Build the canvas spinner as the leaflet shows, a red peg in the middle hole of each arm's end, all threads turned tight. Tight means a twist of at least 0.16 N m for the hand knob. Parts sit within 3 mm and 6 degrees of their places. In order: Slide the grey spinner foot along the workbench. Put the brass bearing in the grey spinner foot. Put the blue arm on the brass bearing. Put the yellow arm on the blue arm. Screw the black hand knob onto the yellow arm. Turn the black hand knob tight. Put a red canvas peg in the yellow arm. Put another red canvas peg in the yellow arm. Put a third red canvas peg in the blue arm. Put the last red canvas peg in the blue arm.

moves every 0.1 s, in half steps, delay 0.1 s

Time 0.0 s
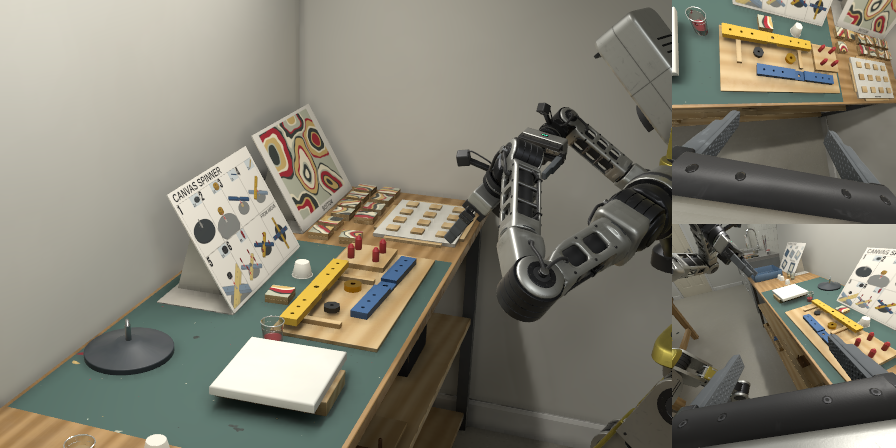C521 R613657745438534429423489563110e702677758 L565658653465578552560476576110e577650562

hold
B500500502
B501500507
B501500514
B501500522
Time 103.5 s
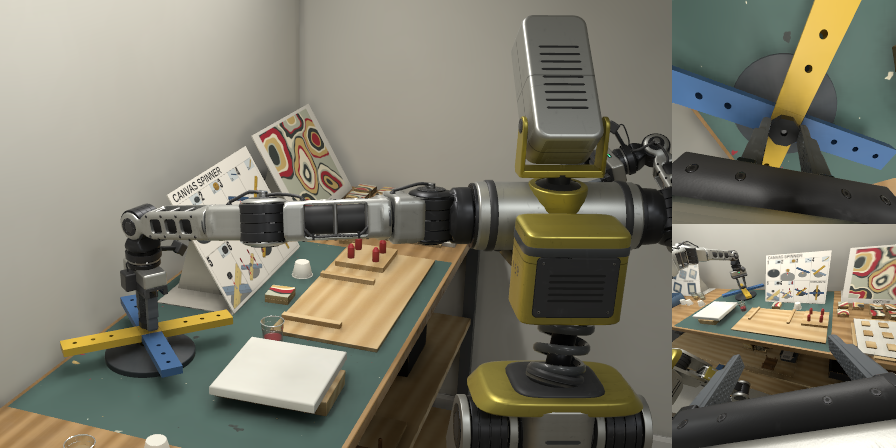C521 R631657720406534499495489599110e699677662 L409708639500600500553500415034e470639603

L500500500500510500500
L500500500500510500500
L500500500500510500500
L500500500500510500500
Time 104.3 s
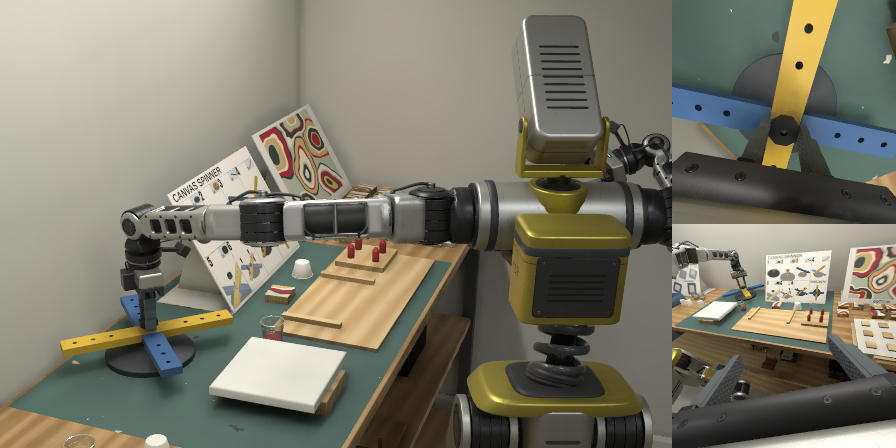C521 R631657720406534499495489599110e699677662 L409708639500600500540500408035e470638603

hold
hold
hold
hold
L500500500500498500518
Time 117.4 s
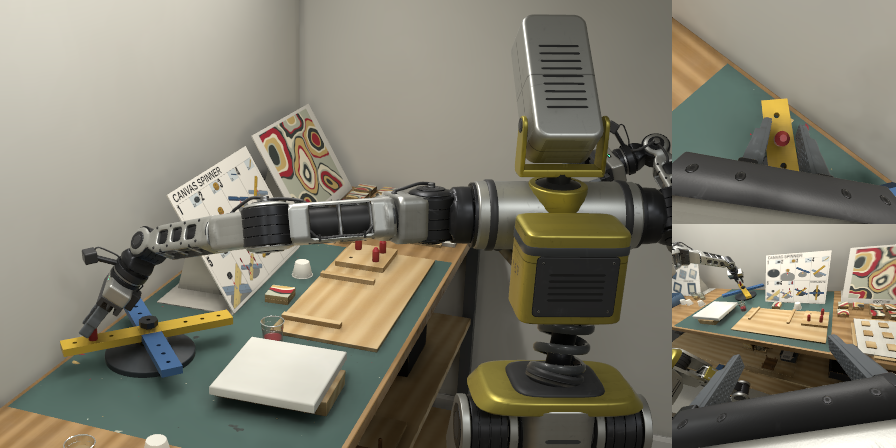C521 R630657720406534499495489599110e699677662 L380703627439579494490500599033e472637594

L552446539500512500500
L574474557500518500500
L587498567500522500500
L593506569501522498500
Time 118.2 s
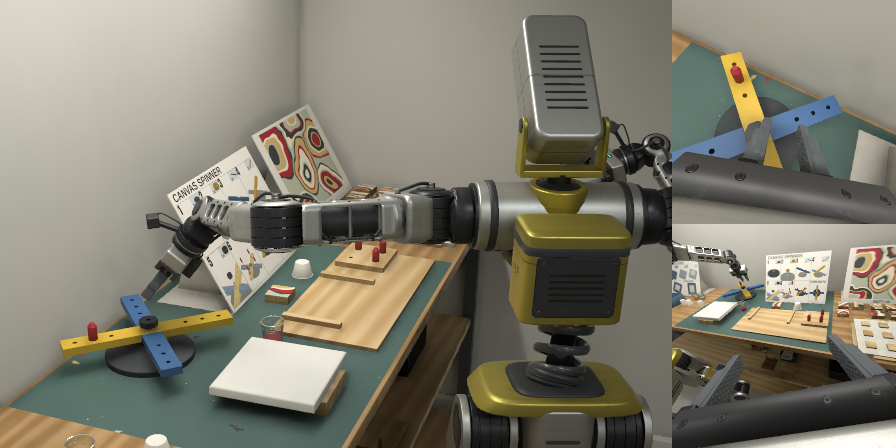C521 R631657720406534499495489599110e699677662 L410694650439579509515500599033e476633583

L593506569501524498500
L592506571501522498500
L590506571500522500500
L590506572500522500500e485512537
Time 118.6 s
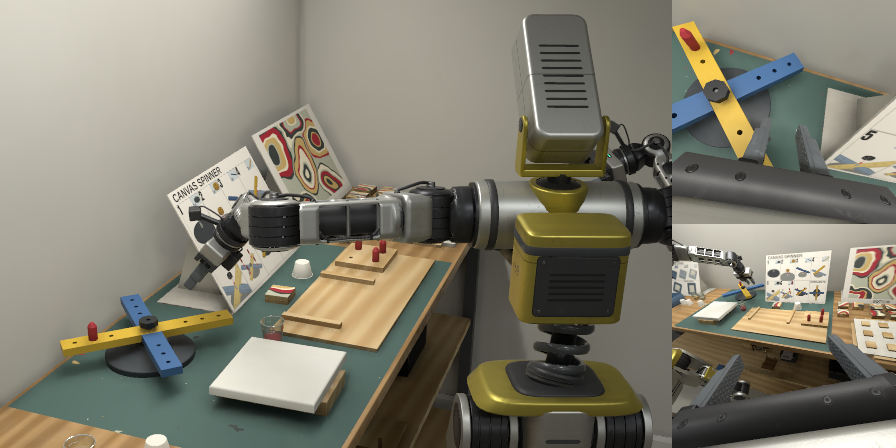C521 R631657720406534499495489599110e699677662 L430695665442579519531500595033e475633586

L590506572501522498500e484516541
L589506574499522497500e483514551
L589506574498522499500e482514559
L589506574500522500500e486516567
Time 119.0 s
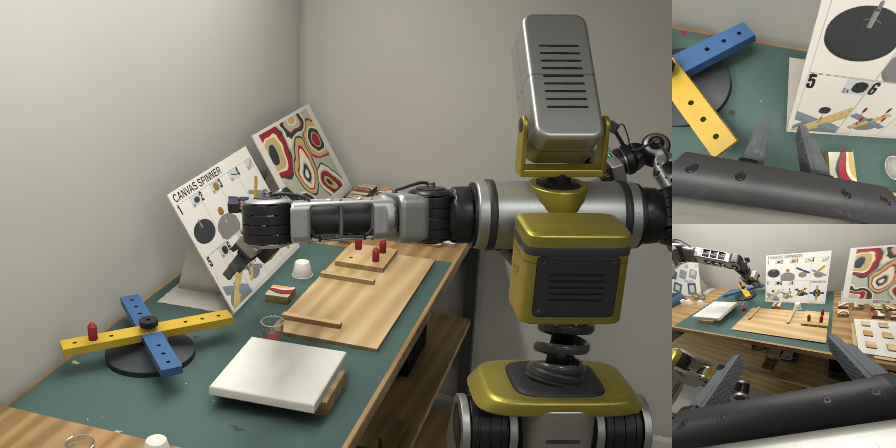C521 R630656720406534499495489599110e699677662 L449696681446580528546500589033e472635596

L588504576501524498500
L587506574499524497500
L586506576500522500500
L586506577500522500500
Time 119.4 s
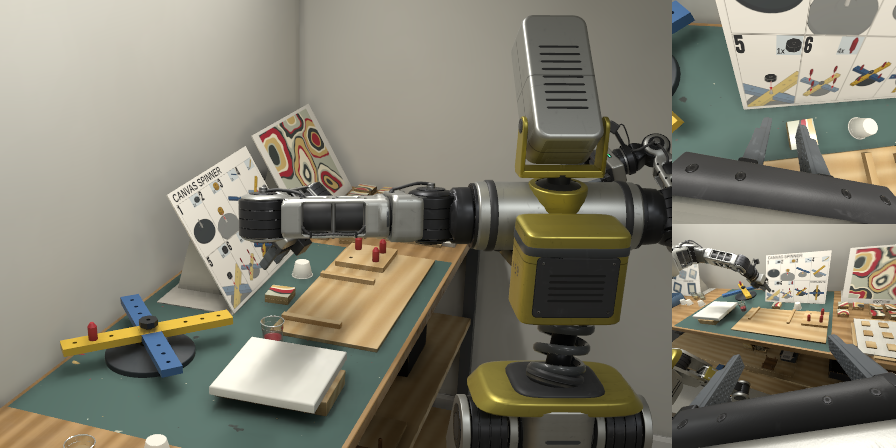C521 R631657720406534499495489599110e699677662 L468698697452580536561500579033e469639611

L586504577501522498500
L586504577501522498500
L585506579500522500503
L585506579500524500500
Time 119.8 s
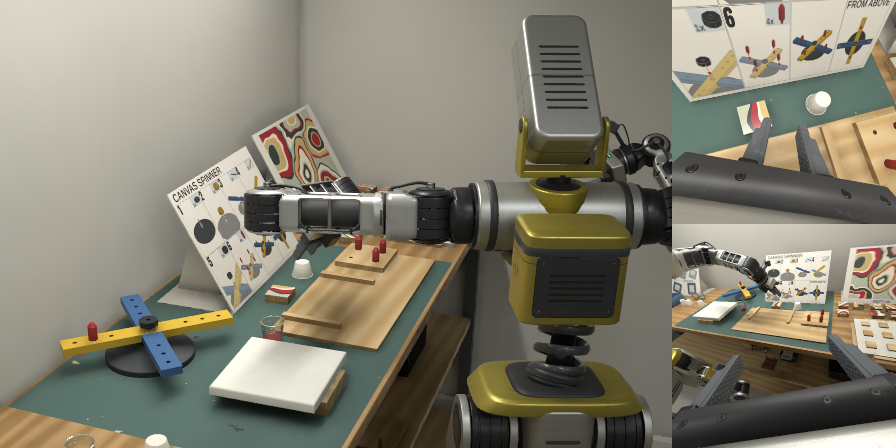C521 R630657720406534499495489599110e699677662 L486699713459580543573500569033e470642629

L585504579500524500500
L583504579498522499500e538508587
L585506579498522499500e543504584
L585504579501522498500
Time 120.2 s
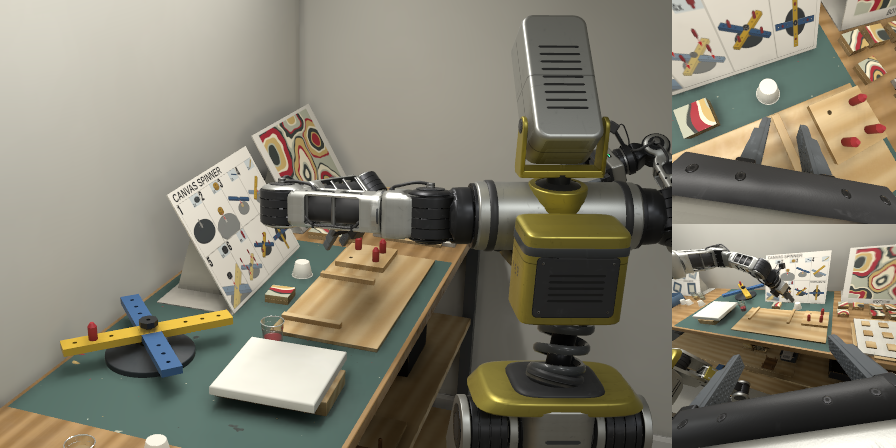C521 R630657720406535499495489599110e699677662 L504700730467581549583501556036e477646648

L583508574501522498500
L577514572500522500500
L563530557500518500500
L540552537503510499500
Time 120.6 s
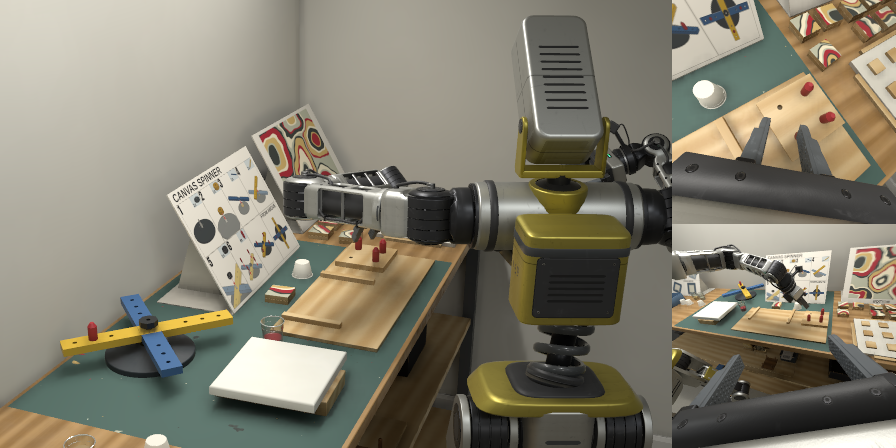C521 R630657720406535499495489599110e699677662 L522702747475581553591501541036e488648664

L518560517503504499500
L505554504500502500500
L500536500
hold
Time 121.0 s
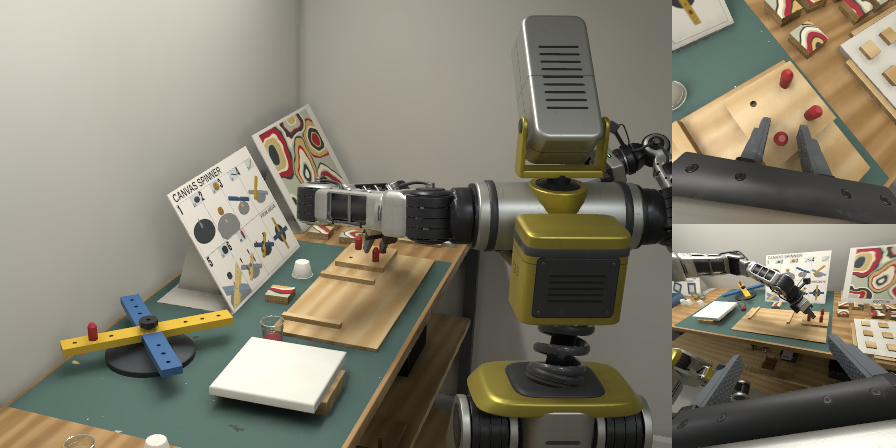C521 R630657720406534499495489599110e699677662 L527713752478581554593500537036e493653669

hold
hold
hold
L499502497
L499502497500500500465
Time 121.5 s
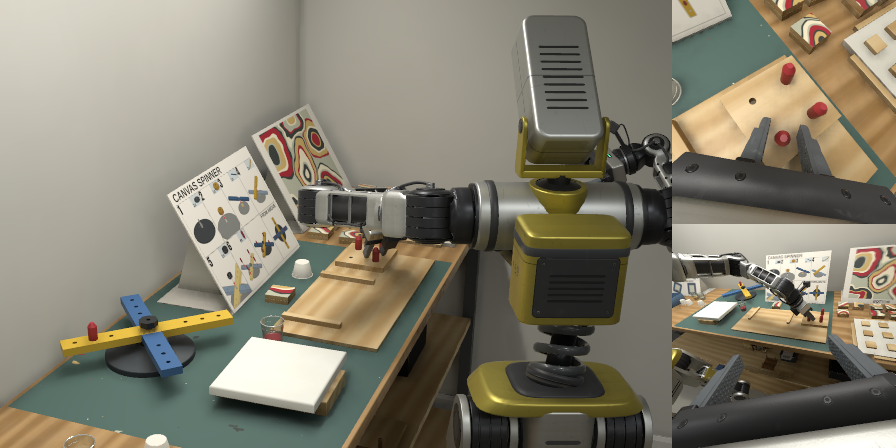C521 R631657720406534499495489599110e699677662 L527715752478581554593500537036e493654669

hold
hold
hold
L500496500
L500480500
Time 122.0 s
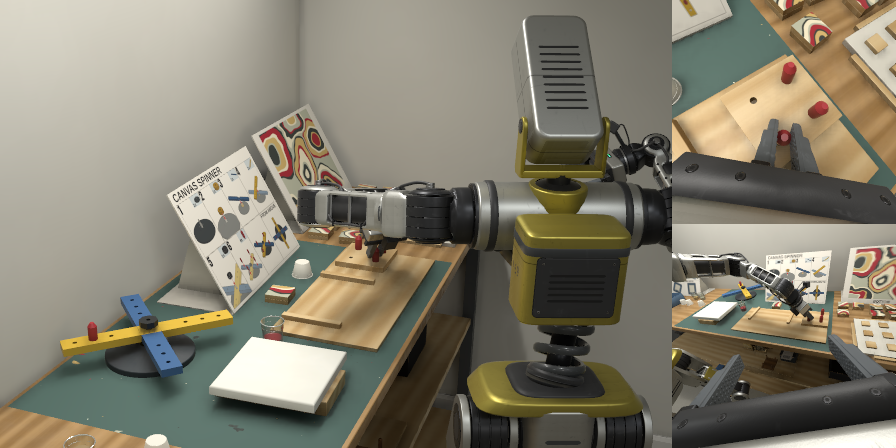C521 R631657720406534499495489599110e699677662 L527715751478581554593500537017e493654668

L497456497
L484434484500496500500e479466487
L468428468500492500500e465462471
L446448446500486500500e453470452
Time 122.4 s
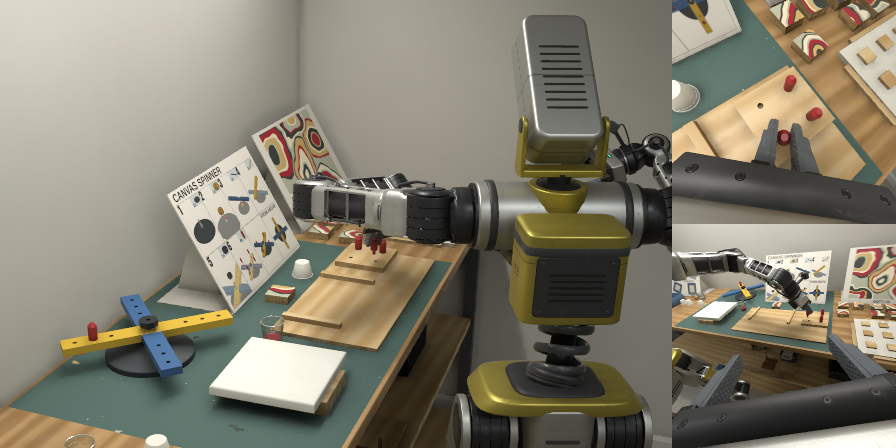C521 R631657720406534499495489599110e699677662 L525705749477581554592500538017e491650667

L428478427500482500500
L418492417500482500500
L416496417500482500500
L418496417498480499500
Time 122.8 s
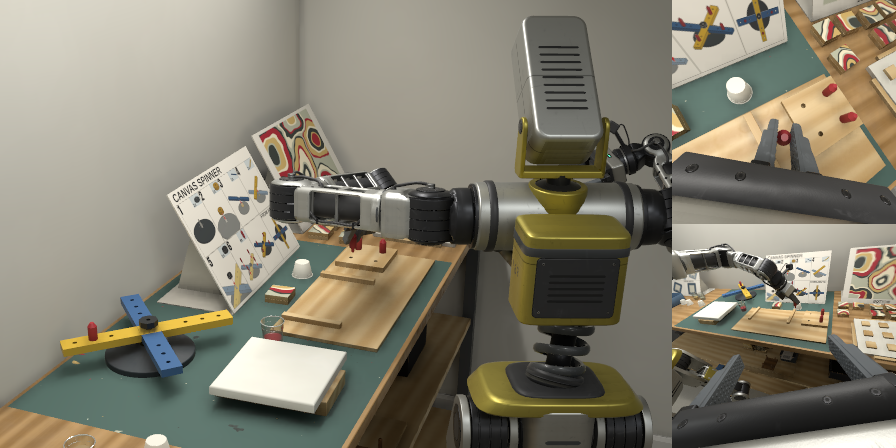C521 R630657720406534499495489599110e699677662 L510699734471581551587500549017e480646654

L418496417498480499500
L419496416500480500500
L419496416499480502500
L420496418497480501500
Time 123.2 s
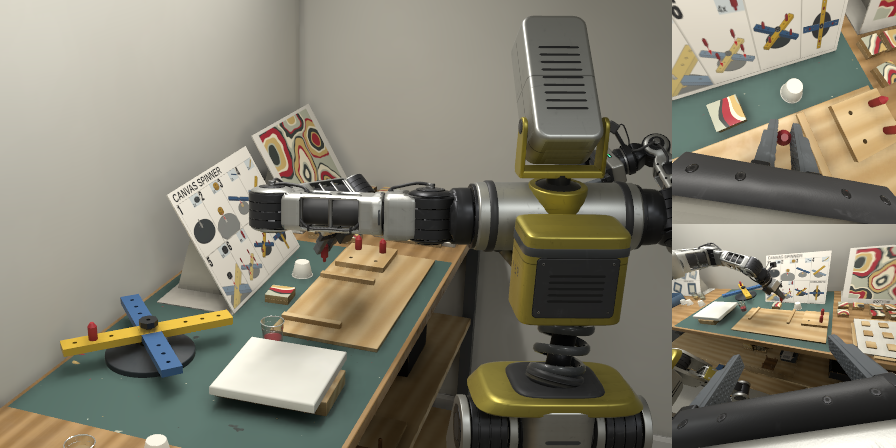C521 R631657720406534499495489599110e699677662 L492699716464581547579499561017e471643634

L418496417498480499500
L418496417500480500500
L419494416500480500500
L421494416500482500500
